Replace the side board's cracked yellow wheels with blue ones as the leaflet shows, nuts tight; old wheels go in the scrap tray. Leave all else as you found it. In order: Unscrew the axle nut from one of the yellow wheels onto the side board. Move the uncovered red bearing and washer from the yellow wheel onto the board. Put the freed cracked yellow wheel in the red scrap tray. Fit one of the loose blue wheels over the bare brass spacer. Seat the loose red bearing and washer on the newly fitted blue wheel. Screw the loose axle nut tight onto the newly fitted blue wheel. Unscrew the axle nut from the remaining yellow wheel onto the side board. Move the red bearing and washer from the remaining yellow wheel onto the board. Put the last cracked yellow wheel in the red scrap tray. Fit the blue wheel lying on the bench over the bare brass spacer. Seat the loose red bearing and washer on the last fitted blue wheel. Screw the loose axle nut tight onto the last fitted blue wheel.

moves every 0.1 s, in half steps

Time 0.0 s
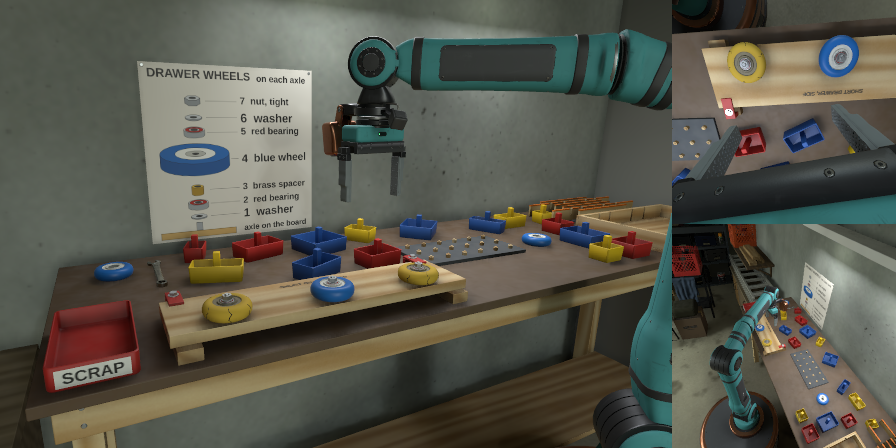C513 R514535459500600500420500440110

R503498500
E501510
E504535
E507566
E510587
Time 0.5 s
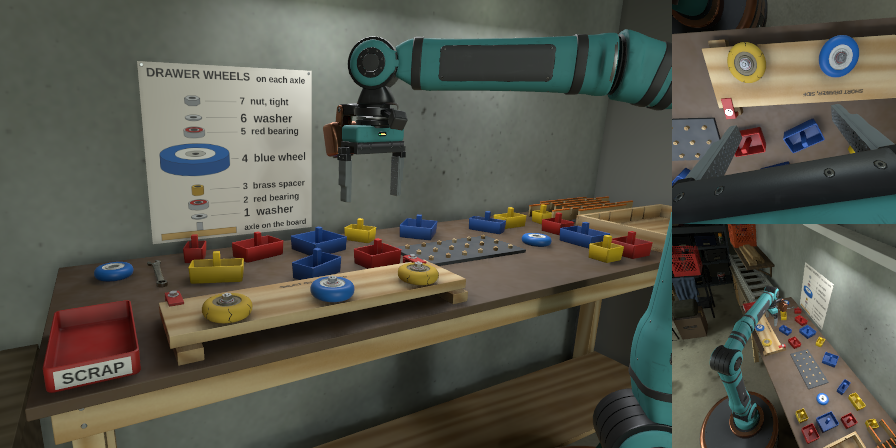C513 R514535459500600500420500440110

E510589
E508568
hold
hold
hold
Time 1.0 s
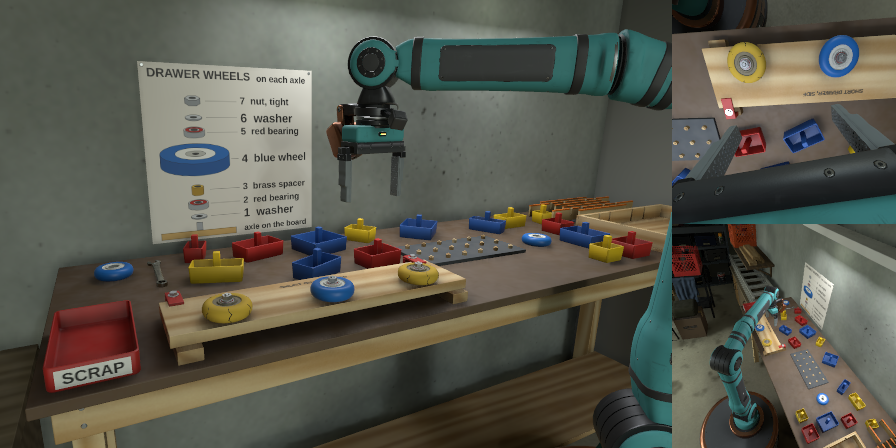C513 R514535459500600500420500440110

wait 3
R502496497
R504494488505500504500
R506490475511500508500
R513482452524502518500
R517474430534502525500
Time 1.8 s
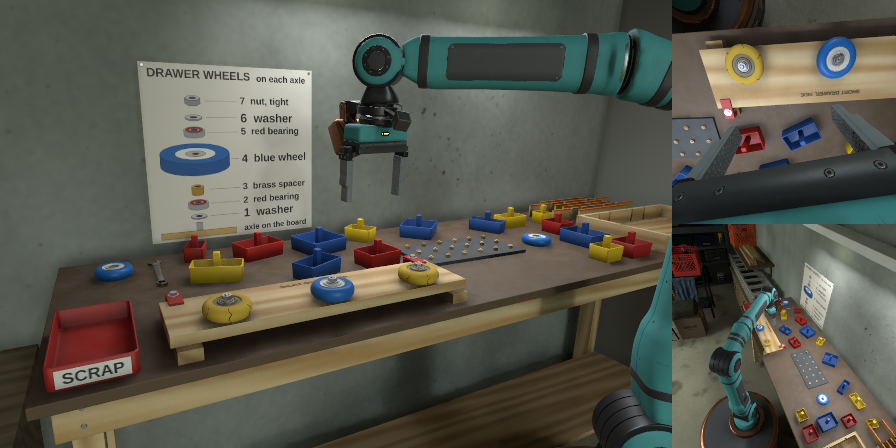C513 R515534456496600506420500440110

R521466416540504533500
R521464411542504534500
R519464413542504533500
R519464412542502530500
R518464412542502530500
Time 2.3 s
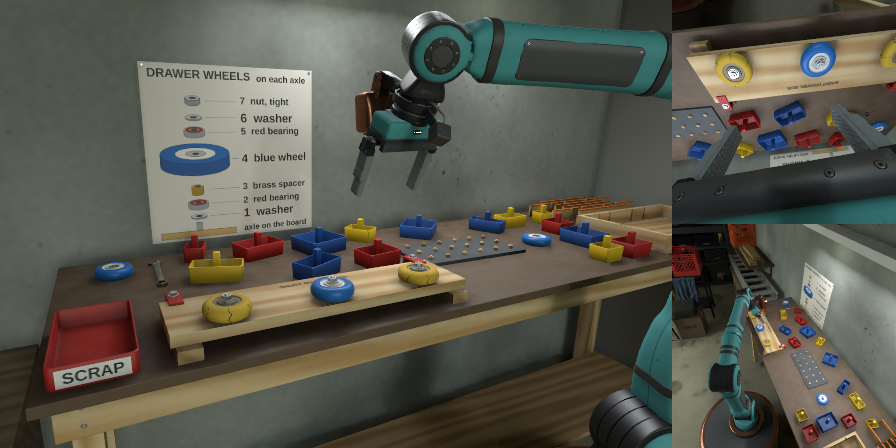C513 R518527438475590536418500443110

R520462412543502530500
R520462412541502531500
R521462410542502531500
R521460410543502529500
R521464420538504526500
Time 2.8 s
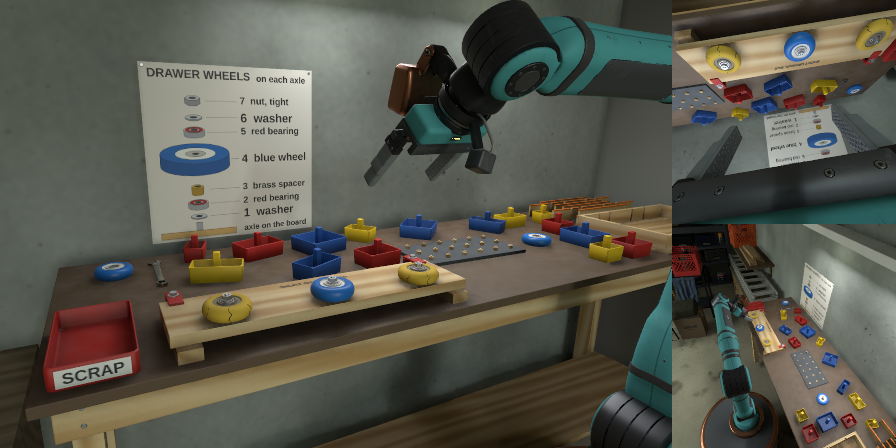C513 R522519419458566562417500444110

R515472438528502519500
R511482462518502512500
hold
hold
hold
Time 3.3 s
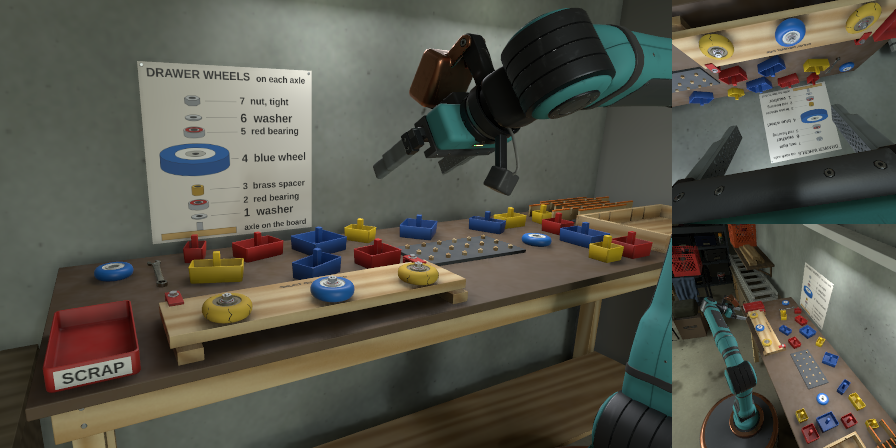C513 R524515411453553571416500445110

hold
hold
hold
R504498498
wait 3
E496500
E478500
E448500
E418500
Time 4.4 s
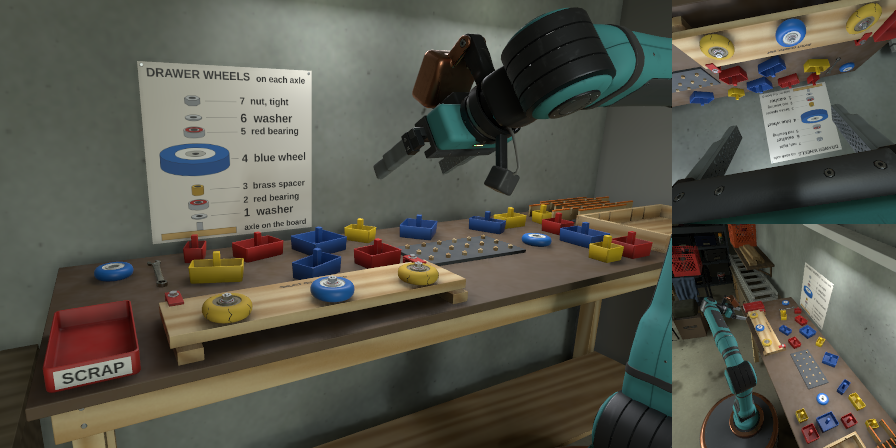C513 R525515411453553571416500445110

E402500
E408500
E435500
hold
hold
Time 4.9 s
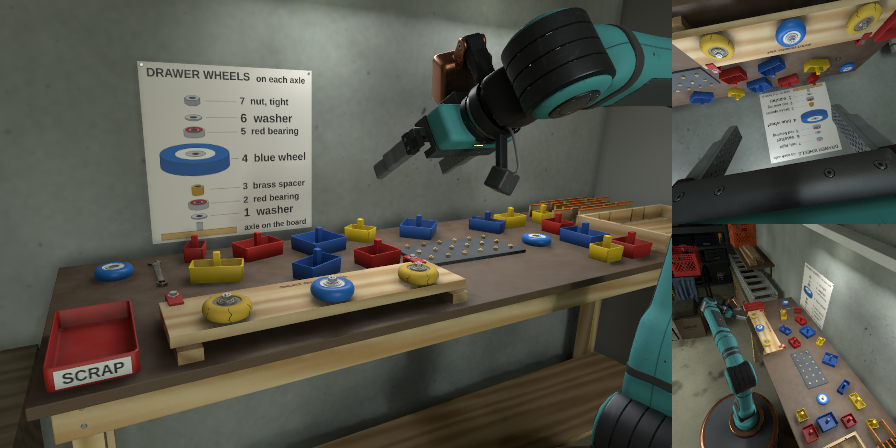C513 R525515411453553571416500445110

hold
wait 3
E501500
E515500
E542500
E574500
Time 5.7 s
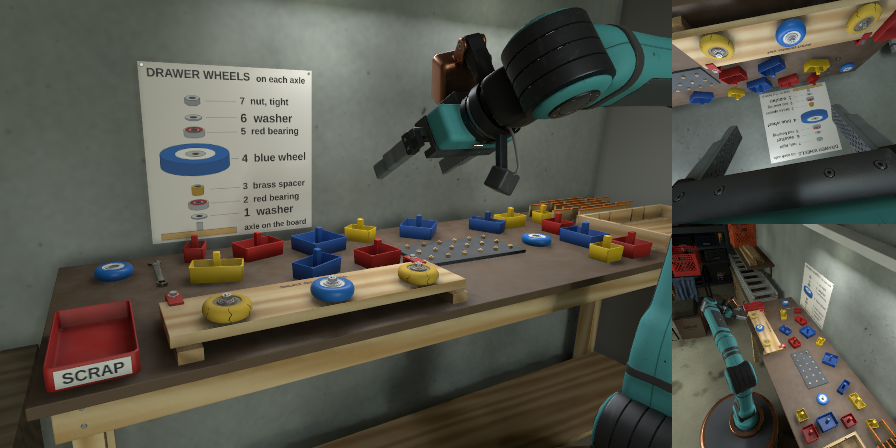C513 R525515411453553571416500445110

E595500
E596500
E574500
hold
hold
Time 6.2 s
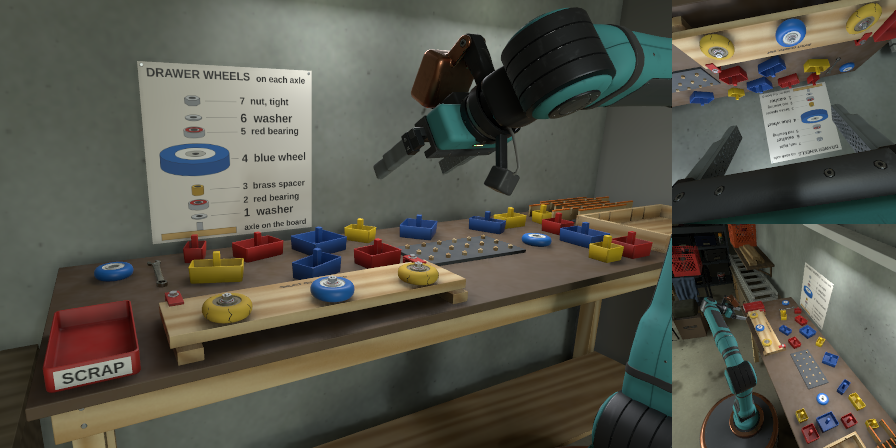C513 R525515411453553571416500445110

hold
hold
hold
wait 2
B500503500
B501513500
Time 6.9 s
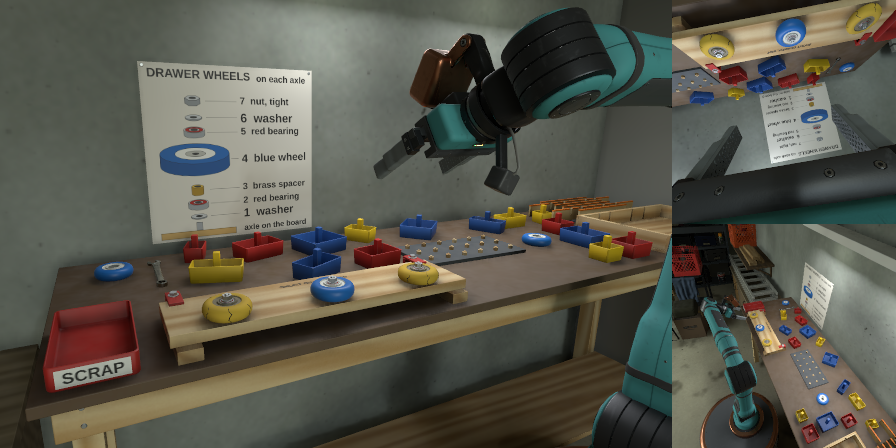C513 R524515410453553571416500445110

B501528500
B502542500
B503553500
B503559500
R501498498 B503562500
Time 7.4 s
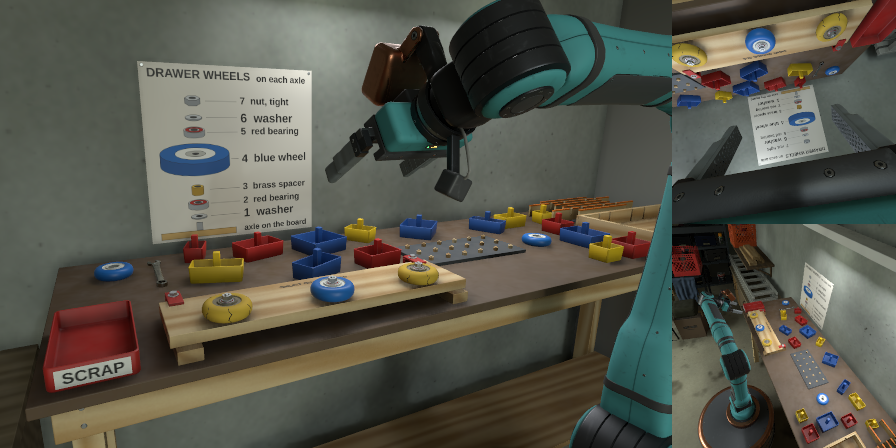C513 R506515398453553571416500445110

B503560500
B503555500
B502546500
B501534500
B501519500
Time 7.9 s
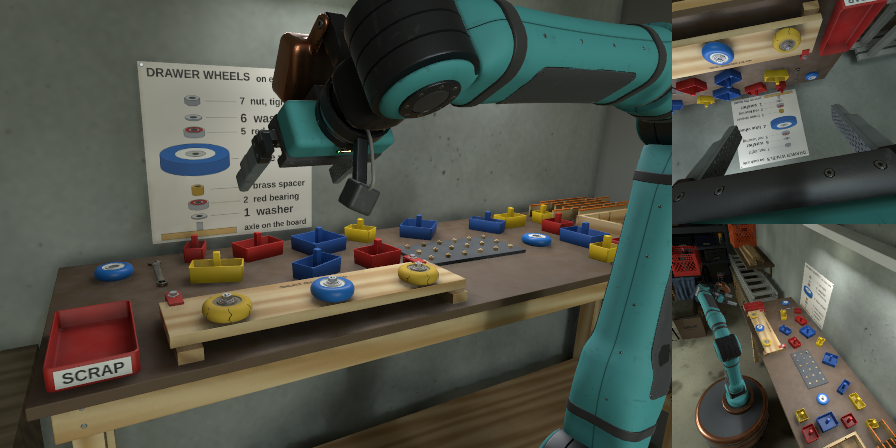C513 R484515383453553571416500445110

hold
hold
hold
hold
hold
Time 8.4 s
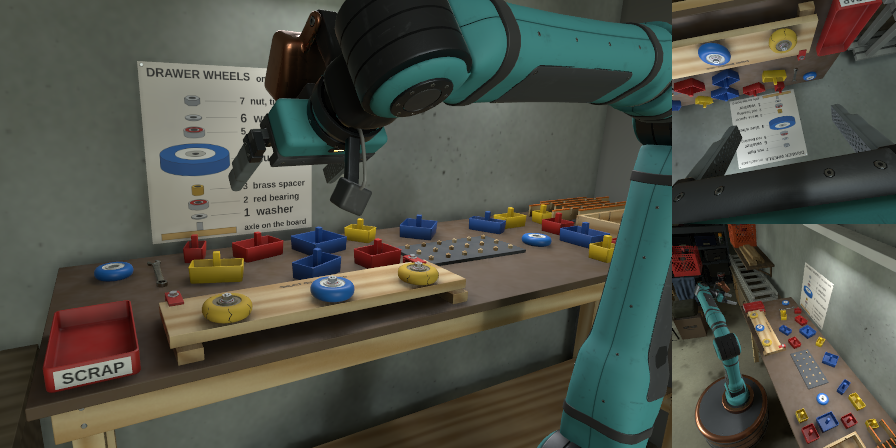C513 R483515382453553571416500445110

hold
hold
R497508508495506497500
R490522519488516492500
R478544538475534486500
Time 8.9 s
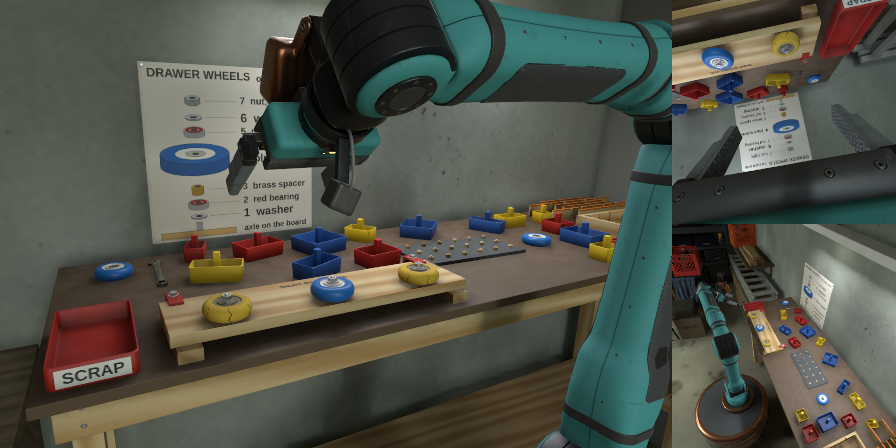C513 R482518384458557571414500450110

R466562552461548483460
R458578564449562481460
R454586569441568485460
R449588569438572489460
R446588568435574496460
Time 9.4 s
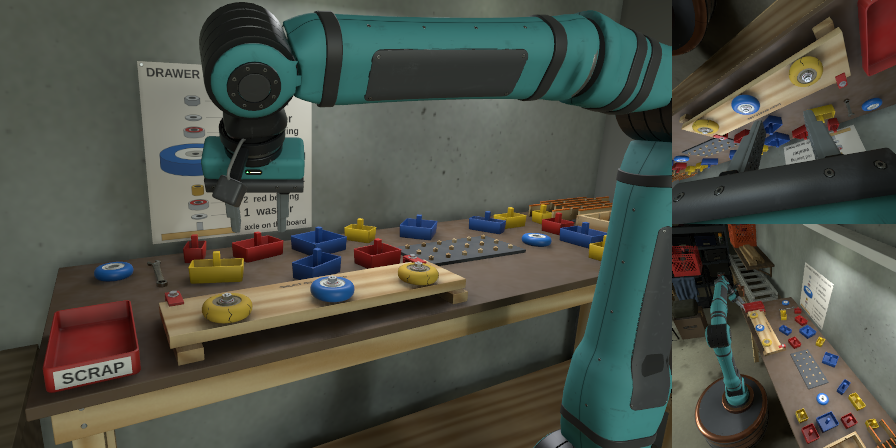C513 R472535398496585553400499494037

R444590564435574503500
R442588562436574510500
R444586556441570516500
R448580551447564520500
R462566536460550518500
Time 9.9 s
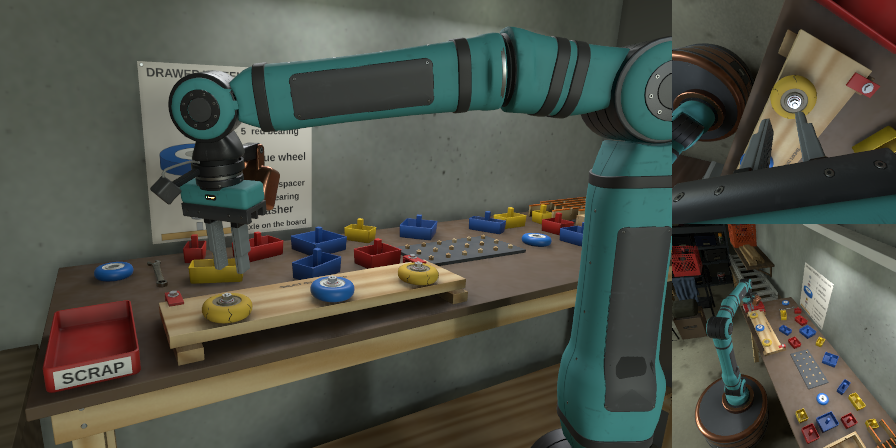C513 R459554410505599509411500545029

R477550521473534514500
R490526507487518509500
R498510501
hold
R503498501
R503498501
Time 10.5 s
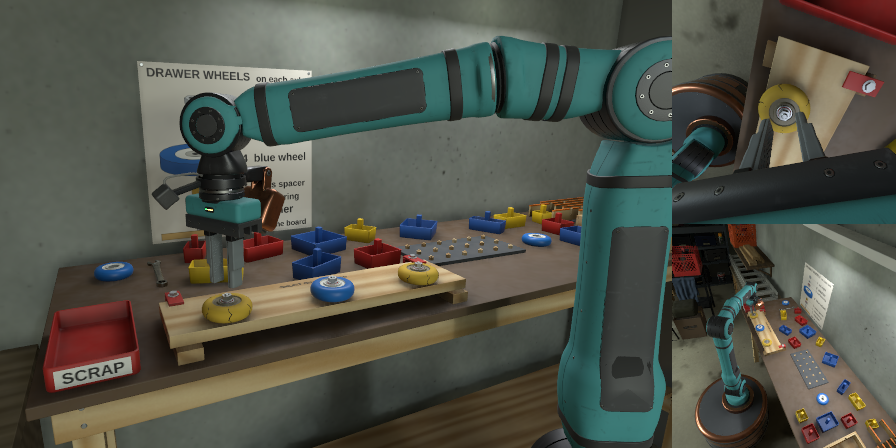C513 R457559412500600500416500555029

hold
R503502501500500500492
R503508501
R503516501
R502520499500498500500
R502522499
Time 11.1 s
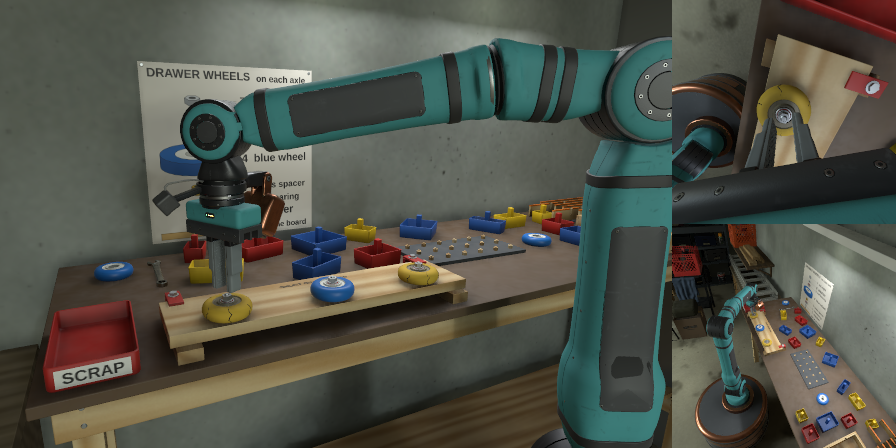C513 R457562412500600500416500554021

R502522499
R503516501
R503508501
hold
hold
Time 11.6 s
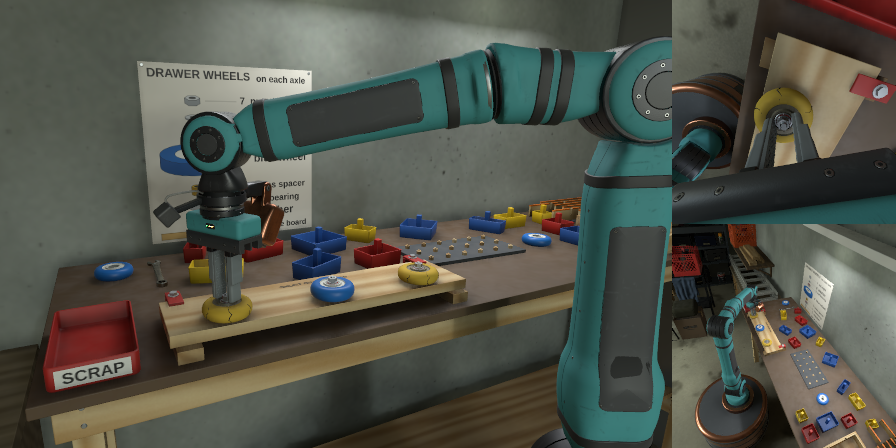C513 R457565412500600500416500554021

R502498499500500500479
hold
hold
hold
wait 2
R503498501500482500500
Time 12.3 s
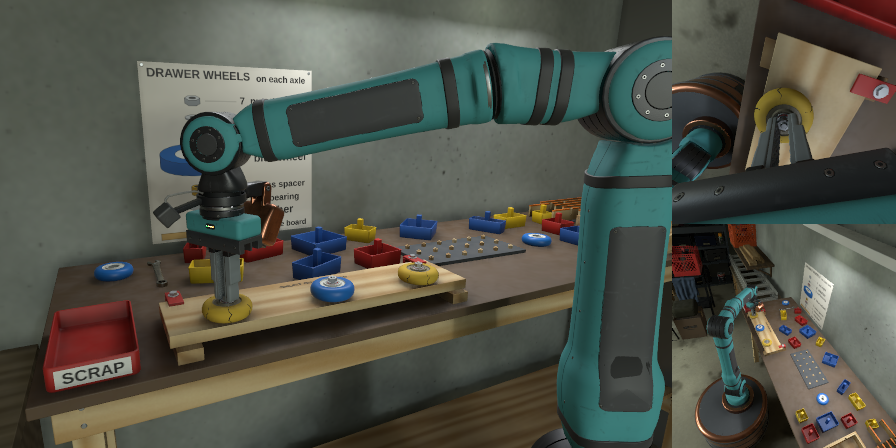C513 R457566412501600500416500554012

R503496501500462500500
R503496501500428500500
R502496499500398500500
R502496499500378500500
R502496500500372500500
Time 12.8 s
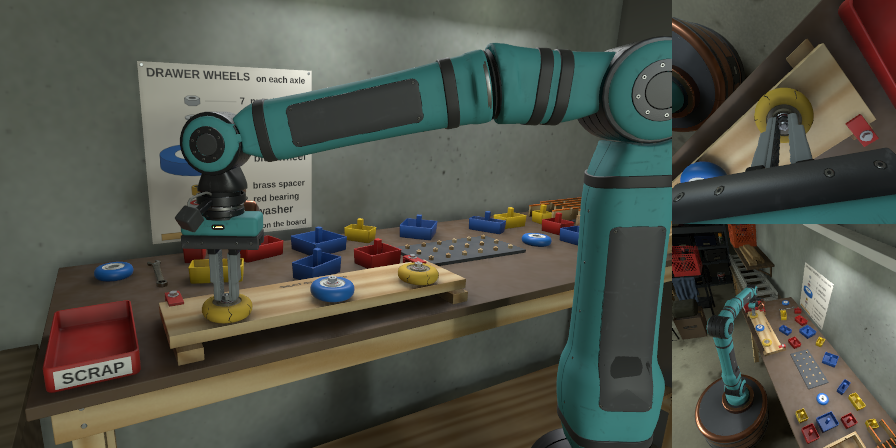C513 R457566412501600500400501494012

R502496500498370502500
R502496500500370502500
R502496501499370502500
R503496499500370500500
R503498500500370500500
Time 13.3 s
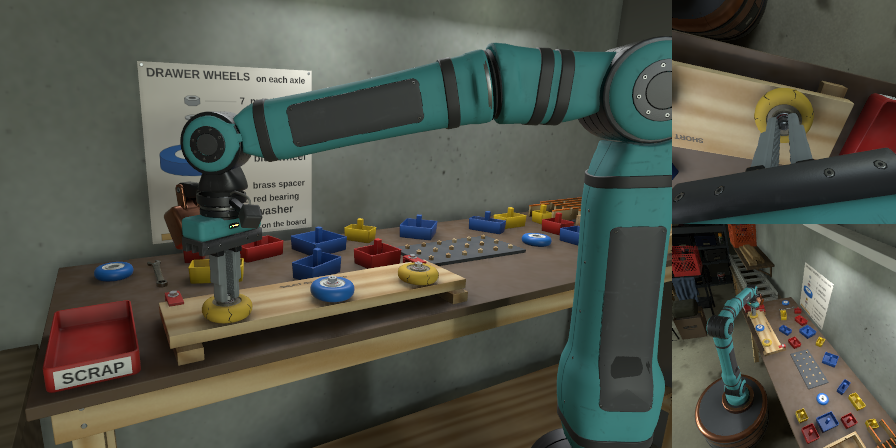C513 R457565412500600500448500415012

R503498500500368500500
R502498499498368501500
R502498499498368501500
R502498500500370500500
R502498500500370500500
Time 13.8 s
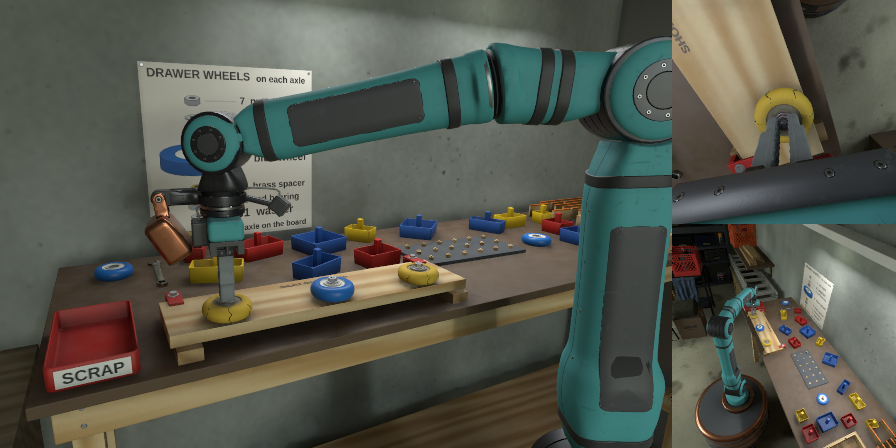C513 R457565412500600500541500409012

R502498501500370500500
R503498499500370500500
R503498500500370500500
R503498500500370500500
R502498499500368500500
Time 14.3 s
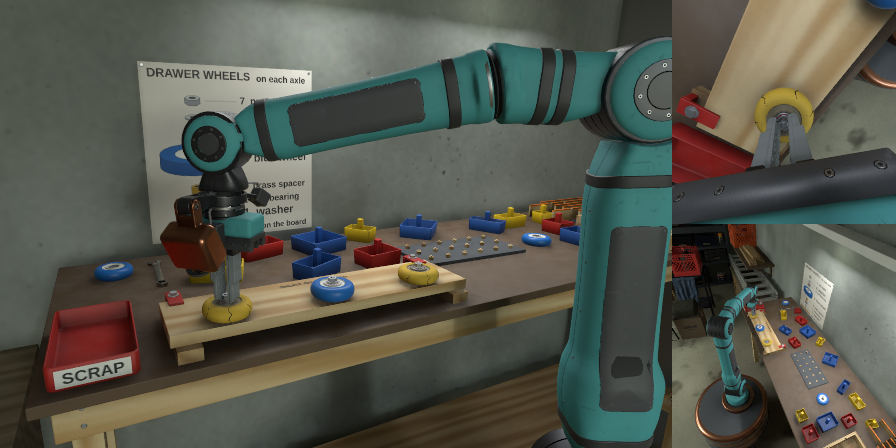C513 R457565412500600500598500481012

R502498499500368500500
R502498500500368500500
R502498500500370500500
R502498501500370500500
R503498499500374500500
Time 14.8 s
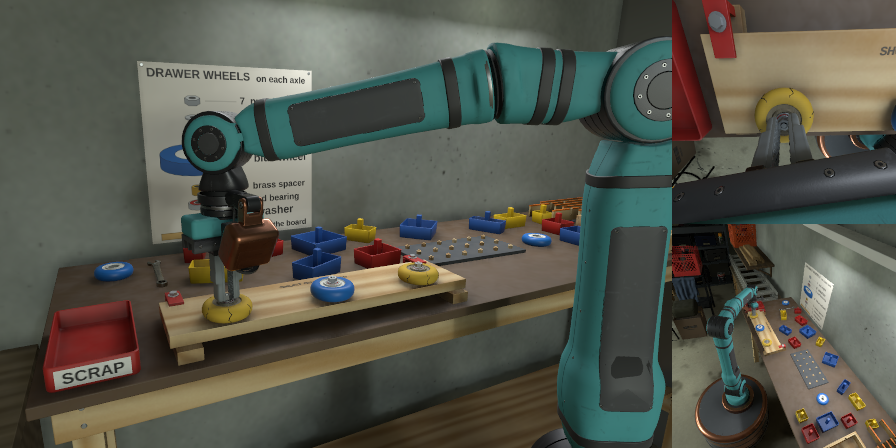C513 R457565412500600500571500570012

R503498500500396500500
R503498500502424499510
R503498501502458499507
R502498499500480500500
hold
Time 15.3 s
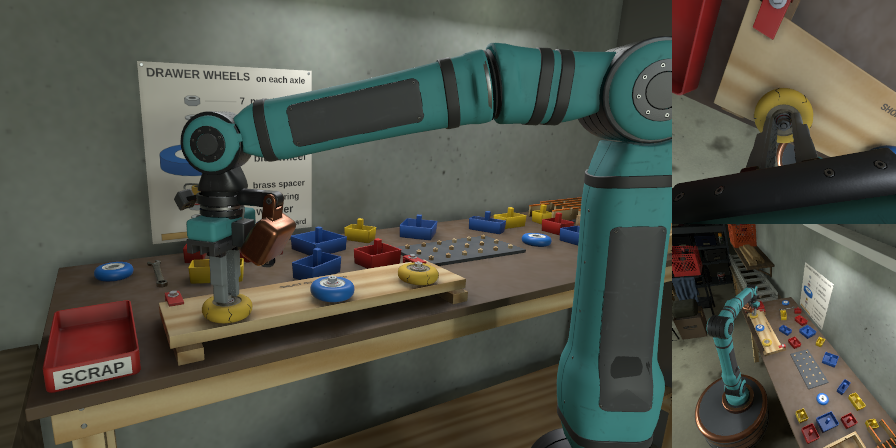C513 R457565412500600500534500594019

R502496499500502500500
R502496499500516500500
R502496499500538500500
R504498499500574500500
R504498500500606500500
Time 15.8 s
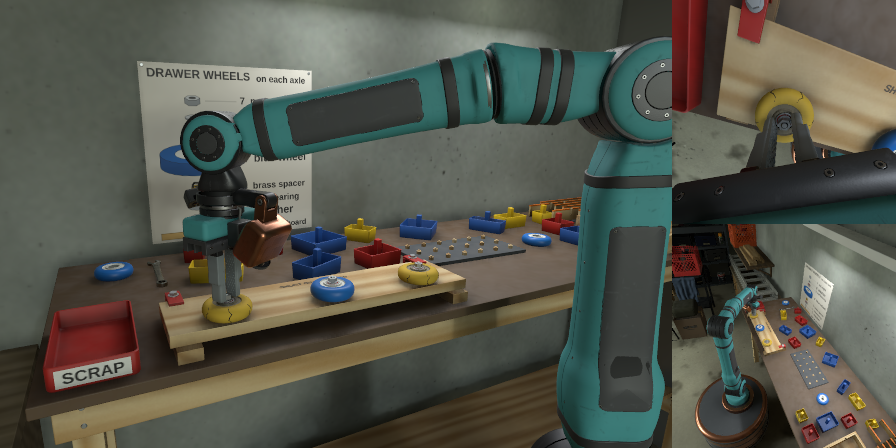C513 R457565412500600500558500581019

R503498501500628500500
R503498500501636502500
R503498500502640501500
R503498499500640500500
R502496501500640500500
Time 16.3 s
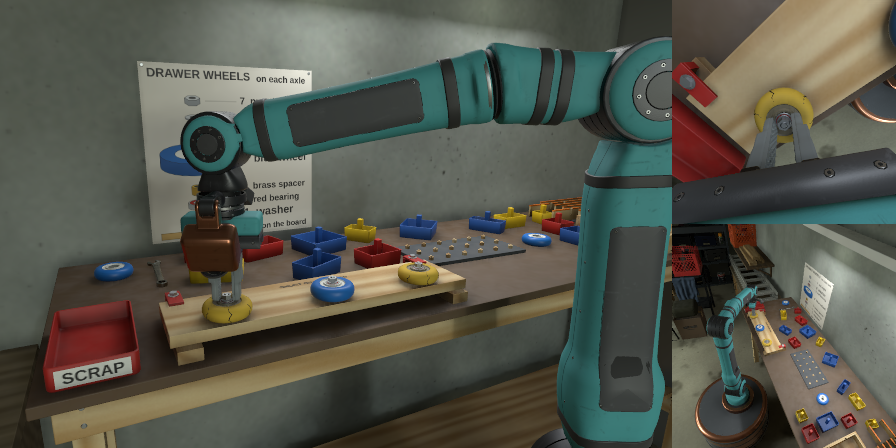C513 R457565412500600500600500494019

R502496500500640502500
R502496500500640502500
R504498499501640502500
R503498501500638500500
R503498500500638500500
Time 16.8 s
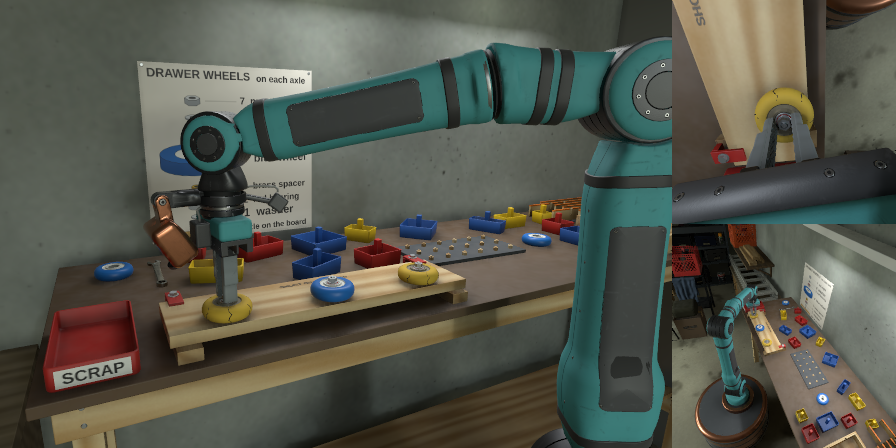C513 R457565412500600500547500412019

R503496499500640500500
R503496499499640502500
R502496498500640502500
R502498500500640500500
R502498500502640500500
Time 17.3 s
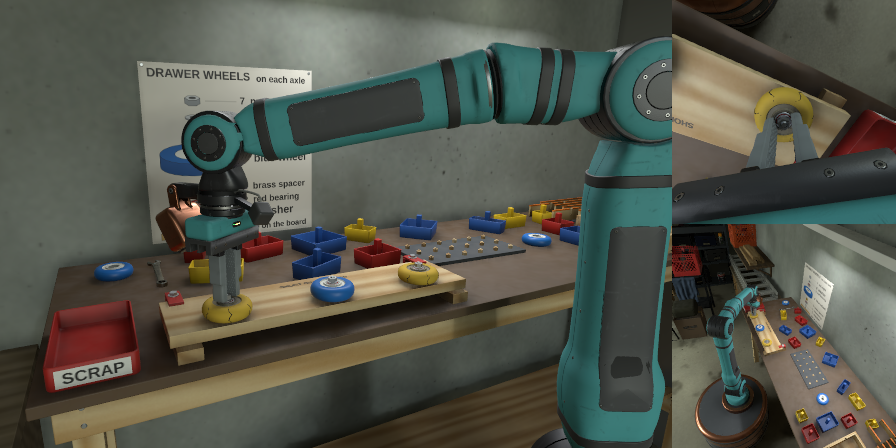C513 R457565412500600499448500415019

R502498499502640499500
R504498499500638500500
R503498500500638500500
R503498499500638500500
R503496499500640500500
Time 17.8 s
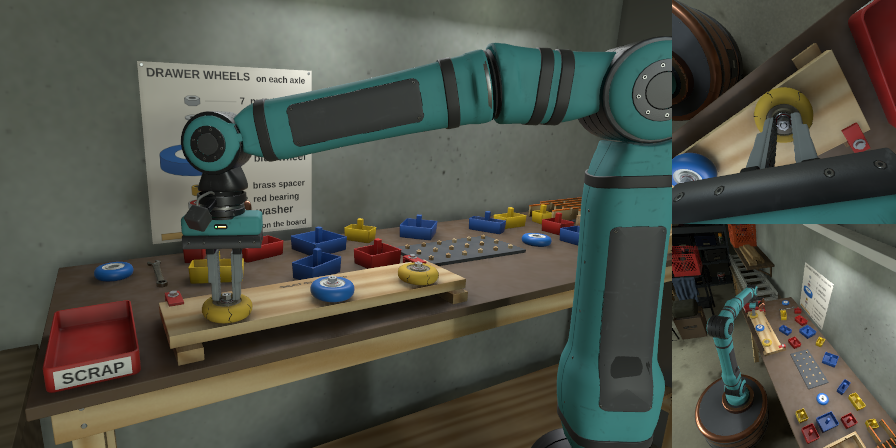C513 R457565412500600500400500500019

R502496500500640500500
R504496500500636500500
R502498499500610500500
R502498499500578500500
R503498500500544500500
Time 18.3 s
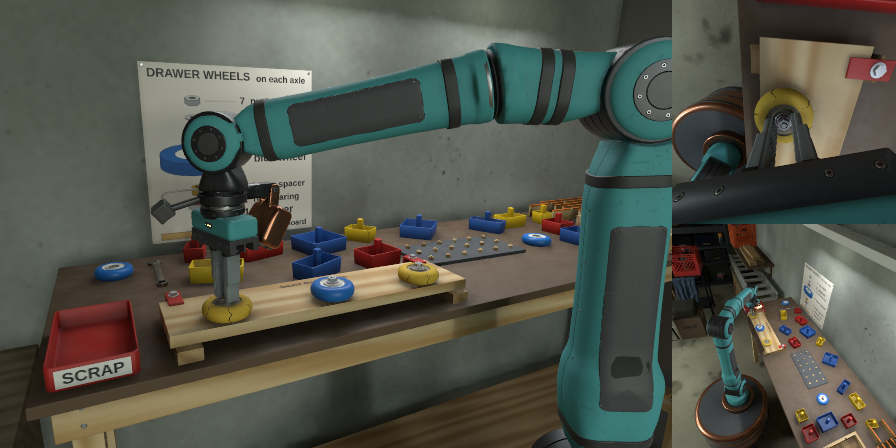C513 R457565412500600500432500574019

hold
hold
R503496500500500500481
hold
hold
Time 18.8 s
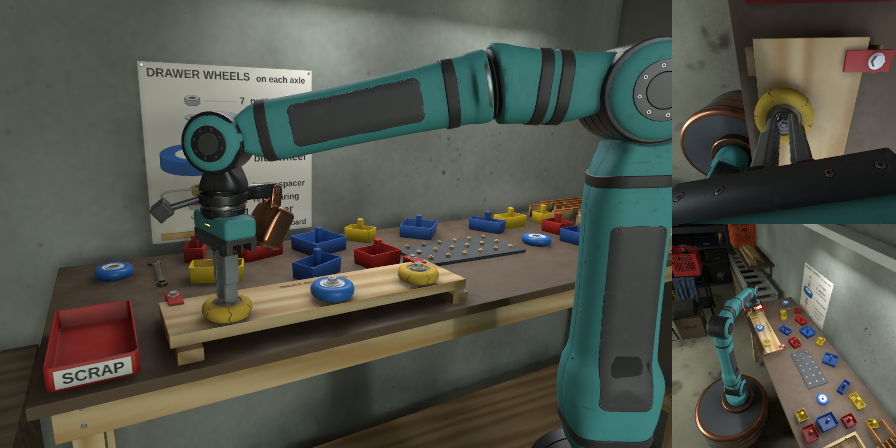C513 R457565412500600500436500577012

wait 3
R501496498500484500500
R501496498500462500500
R501496498500426500500
R501496499500394500500
R502496499500372500500
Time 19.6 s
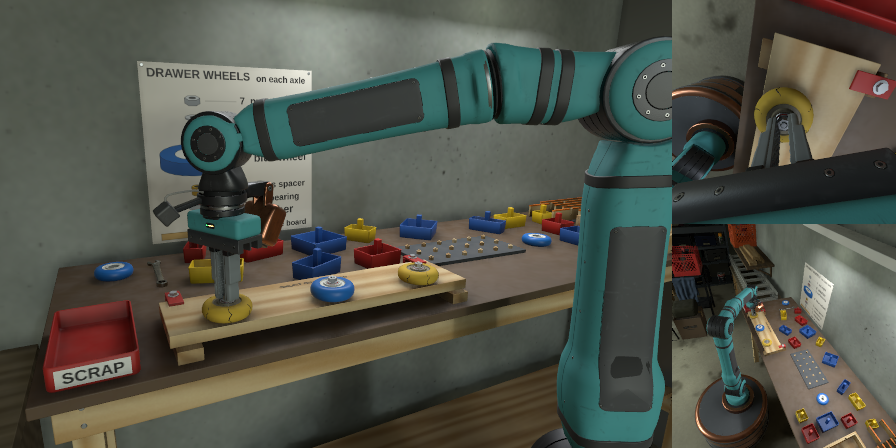C513 R457565412500600500413500550012

R502496499500362500500
R502496499501360502500
R502496500500360502500
R502496500500360502500
R502496499500360500500
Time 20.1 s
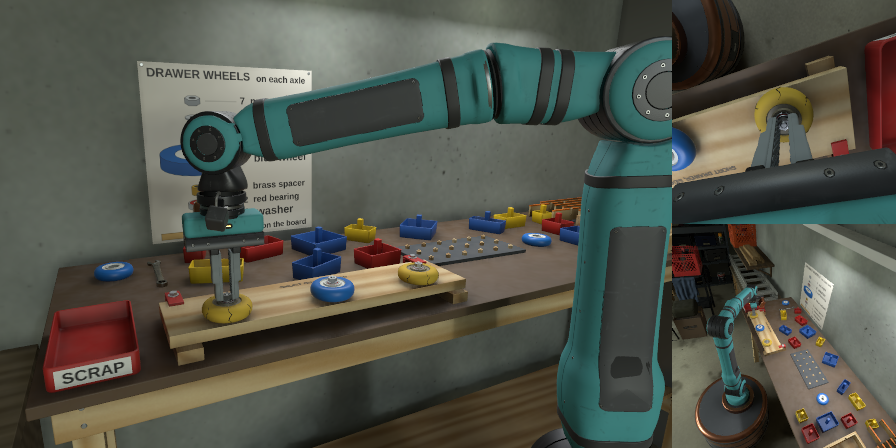C513 R457565412500600500412500452012

R503496499500360500500
R503496500500360500500
R503496500498360501500
R502496499498360501500
R502496500500362500500
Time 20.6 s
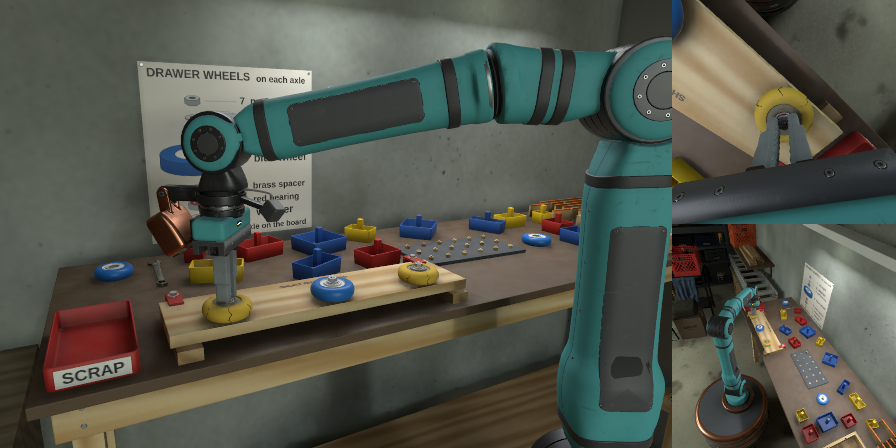C513 R457565412500600500496500400012

R502496500500362500500
R502496500500360500500
R502496501500360500500
R503496499500360500500
R503498500500360500500
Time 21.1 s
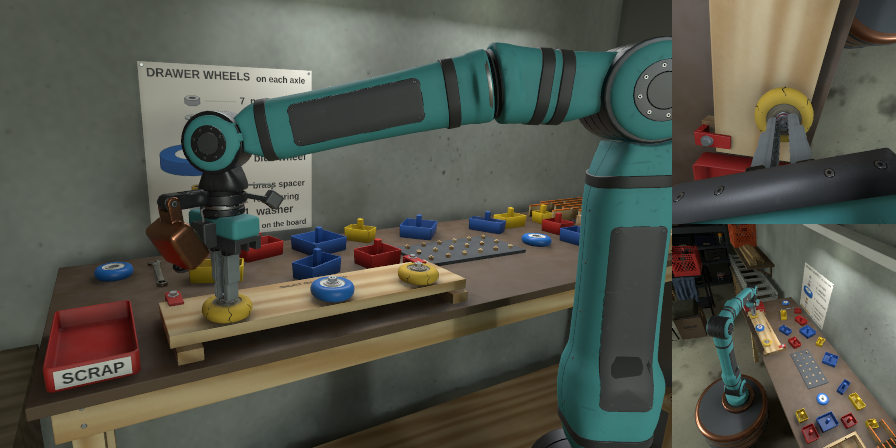C513 R457565412500600500584500445012

R503498501500360500500
R503498501500360500500
R502498500500362500500
R502498500500362500500
R502498500500362500500
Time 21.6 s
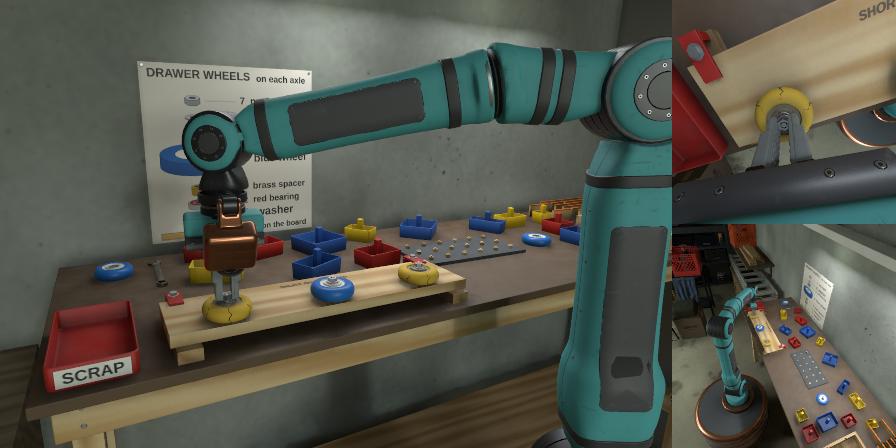C513 R457565412500600500590500543012

R502498501500364500500
R502498501500390500500
R501496502502420499510
R503496501503456501507
hold
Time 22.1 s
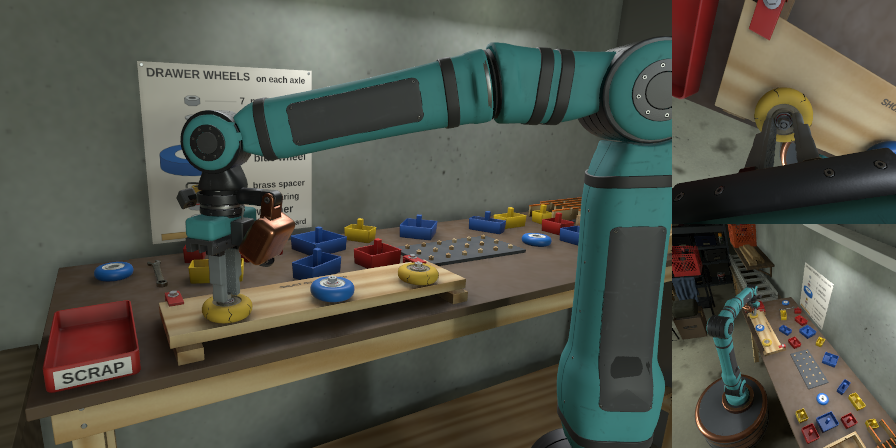C513 R457565412500600500537500593019

R504498499
R502498499500502500500
R502498499500516500500
R502498499500536500500
R502498499500574500500
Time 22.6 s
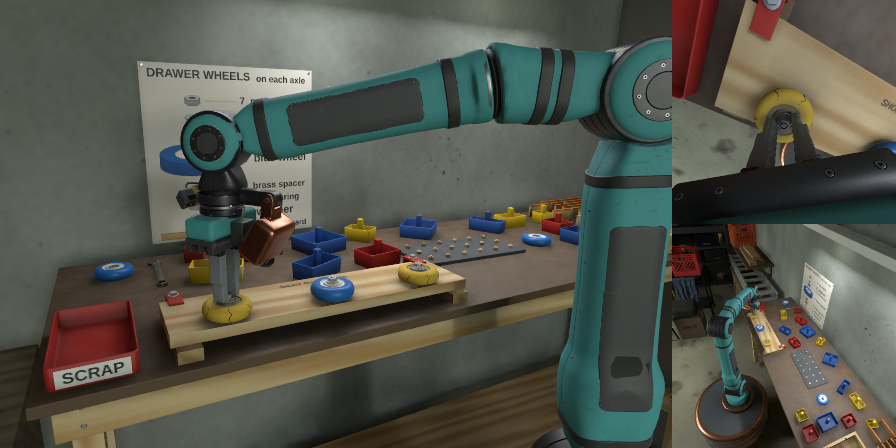C513 R457565412500600500542500591019

R502496499500606500500
R503496501498628501500
R503496500498636501500
R503498500499640502500
R503498499500640500500
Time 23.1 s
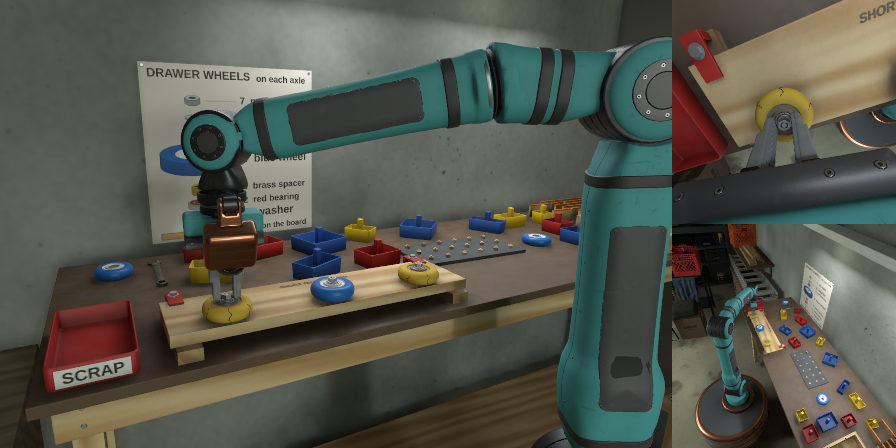C513 R457565412500600500597500525019

R502498499500640500500
R504498500500640500500
R504498499500640500500
R502498499500640500500
R502496499501640502500
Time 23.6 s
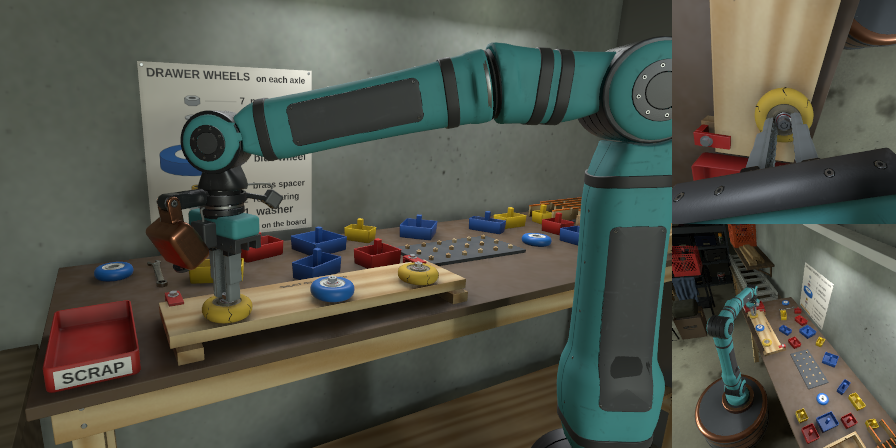C513 R457565412500600500571499430019

R503496500501640501500
R503496499502638501500
R503498499500638500500
R502498500500638500500
R502498500500640500500
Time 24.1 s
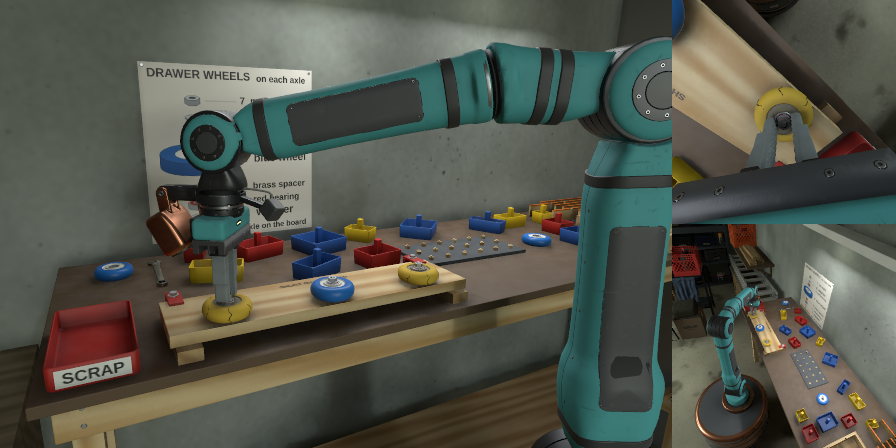C513 R457565412500600500477500403019

R504496499500640500500
R504496498500640500500
R503498500500640500500
R503498500502640501500
R503498499502640501500
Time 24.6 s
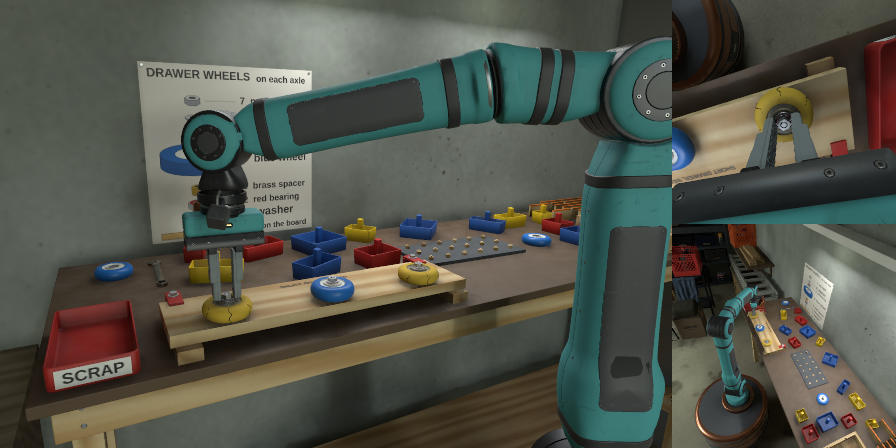C513 R457565412500600500405500470019

R503496499500638500500
R502496500500638500500
R502498500500634500500
R502498499500610500500
R502498499500580500500
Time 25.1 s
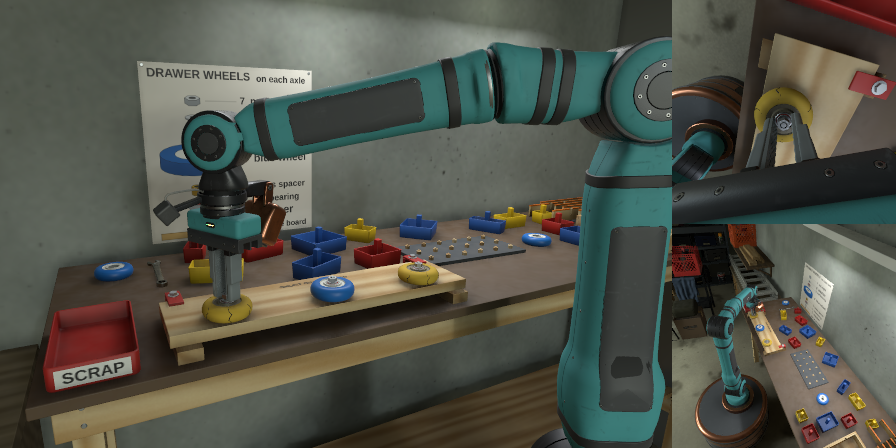C513 R457565412500600500422500563019

R503496500500544500500
hold
hold
R503498500500502500481
R503498500500500500500
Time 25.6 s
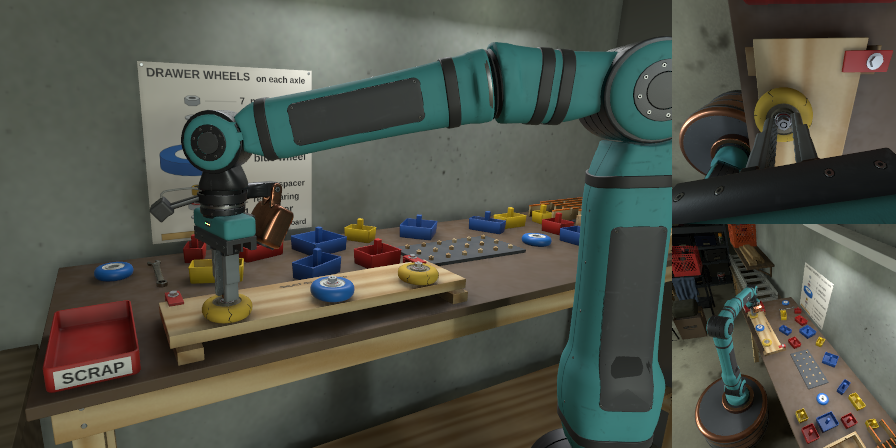C513 R457565412500600500436500577018

hold
hold
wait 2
R503498500500484500500
R503498500500462500500
R503496500500426500500
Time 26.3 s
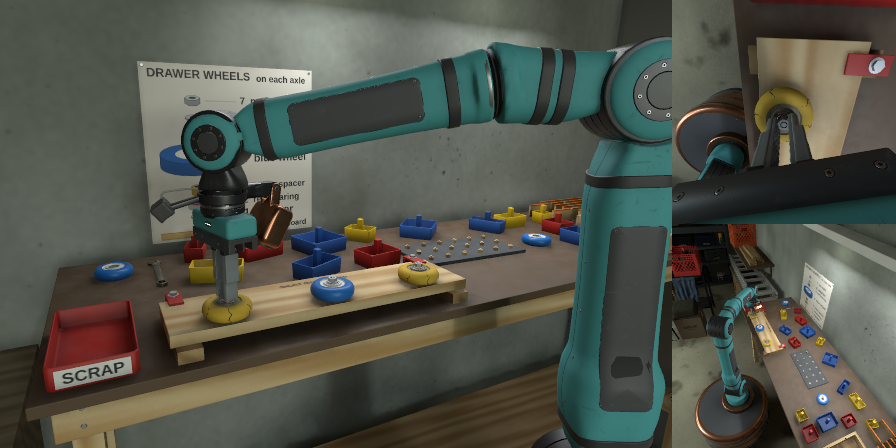C513 R457565412500600500430500571012

R501496499500394500500
R502496499500372500500
R502498499500364500500
R502498499500362500500
R502498500500360500500
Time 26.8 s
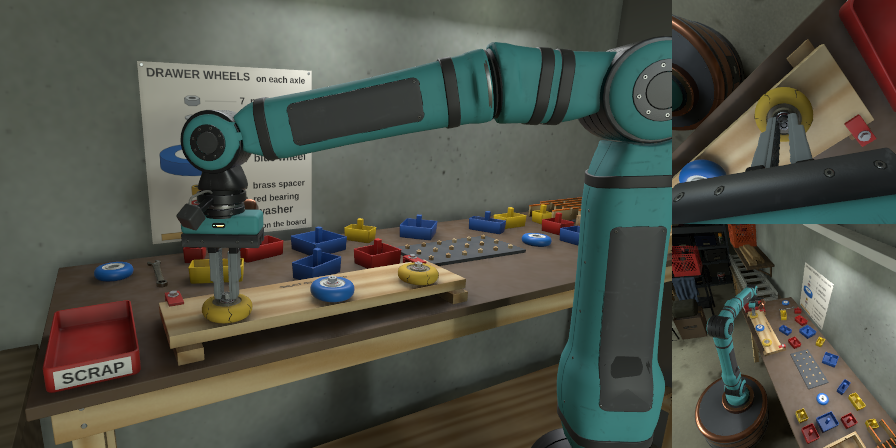C513 R457565412500600500400500491012

R502498500500360500500
R502498501500360500500
R503498499500360500500
R503498500500360500500
R503498500500360500500
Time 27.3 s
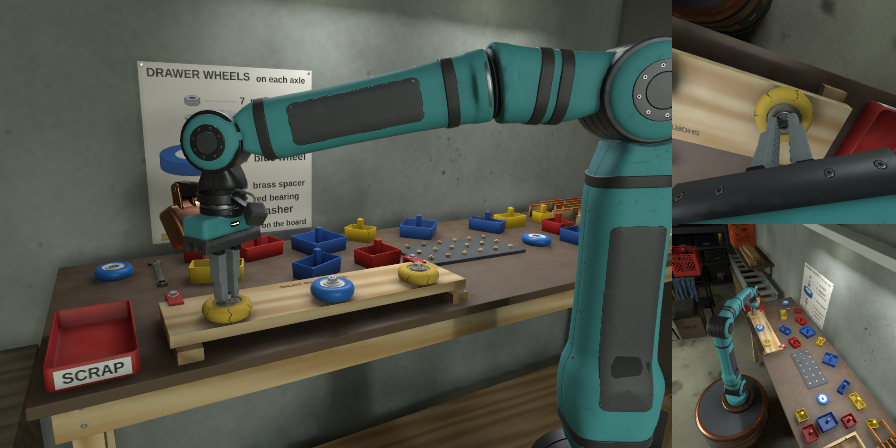C513 R457565412500600500457500410012

R502498499500360500500
R502498500500362500500
R502498500500362500500
R502498500500360500500
R502498501500360500500
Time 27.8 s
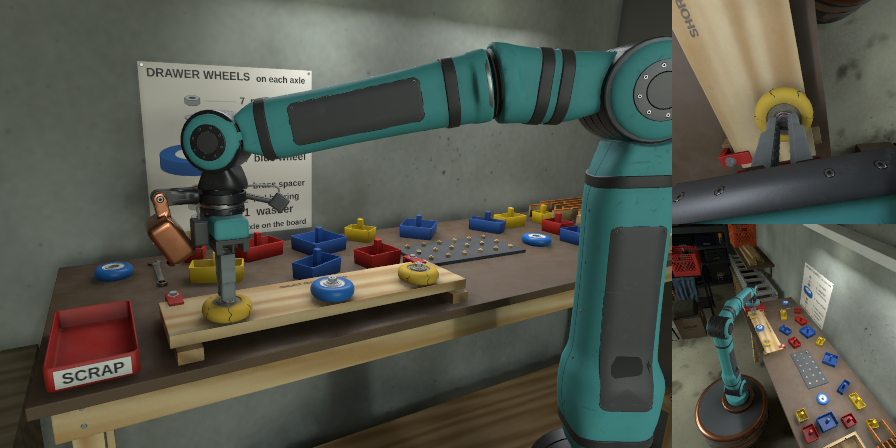C513 R457565412500600500555500416012

R503498499500360500500
R503498500500360500500
R503498501500360500500
R503498501500360500500
R502498500500362500500
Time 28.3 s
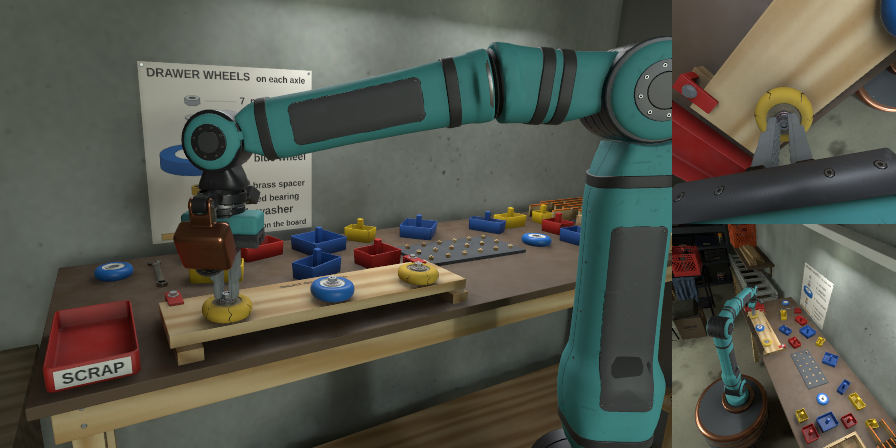C513 R457565412500600500600500504012

R502498500500362500500
R502498500500362500500
R502498501500364500500
R502498501501390498500
R503498500502420499510
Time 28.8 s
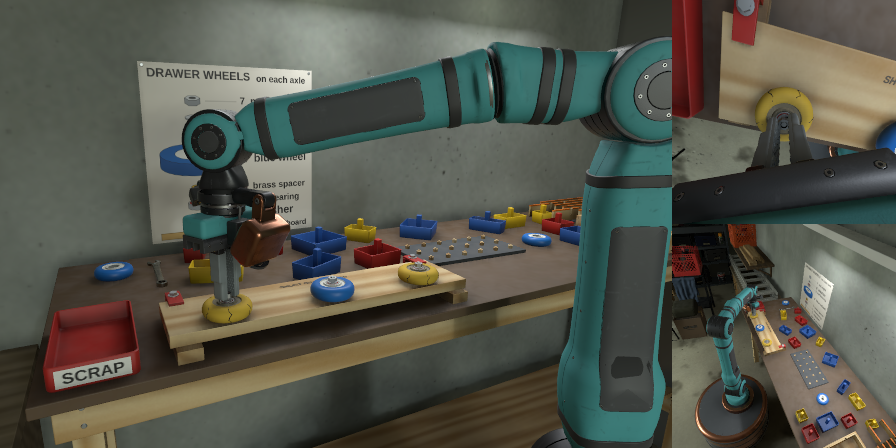C513 R457565412500600500552500585012

R503498501500456500507
R502498499
hold
R502496499500502500500
R502496499502516499500
